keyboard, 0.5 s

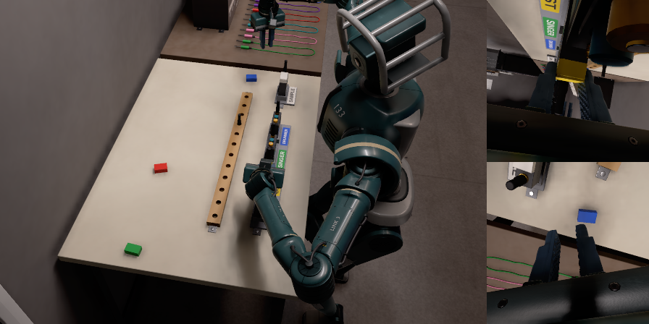R 93 941 1404, 0 100 0, -93 0 -36, 19. L 81 1031 894, 14 56 82, -98 -2 18, 25. Base. Camera 1995, 1 75 66, 100 -1 0

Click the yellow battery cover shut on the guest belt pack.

R> a15 f15 s38 q24 z8 L> r14 i1 z15
